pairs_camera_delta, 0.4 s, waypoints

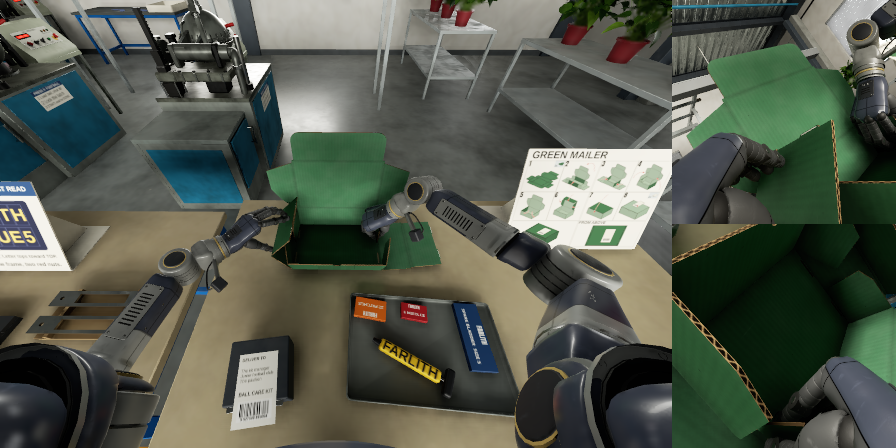R 127 37 726, 14 46 88, -99 9 11, 0, tips 15 36 125, 20 48 125, 4 48 123, -12 50 120, -27 48 108. L -169 27 641, 58 8 81, -46 85 25, 94, tips 15 7 125, 21 -102 126, 4 -104 126, -12 -103 121, -28 -102 104. Base. Head 0 50. Camera 1378, 0 -64 -77

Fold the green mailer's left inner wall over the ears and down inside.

R: position x=+4 y=+10 z=+11 rotation rx=-0.6 ry=+0.5 rz=-0.3 grip=+1 thumb thumb_x=+4 thumb_y=+34 thumb_z=-16 index index_x=-2 index_y=-18 index_z=-8 middle middle_x=+0 middle_y=-4 middle_z=-2 ring ring_x=+0 ring_y=+2 ring_z=+1 little little_x=+1 little_y=-1 little_z=+0 | L: position x=+12 y=+2 z=-1 rotation rx=-2.1 ry=-6.8 rz=-12.0 grip=-5 thumb thumb_x=+0 thumb_y=-5 thumb_z=+0 index index_x=+0 index_y=+4 index_z=+0 middle middle_x=+0 middle_y=+2 middle_z=+0 ring ring_x=+0 ring_y=+5 ring_z=+0 little little_x=+0 little_y=+4 little_z=+1 | base forward=+0 left=+0 turn_left=+0.0
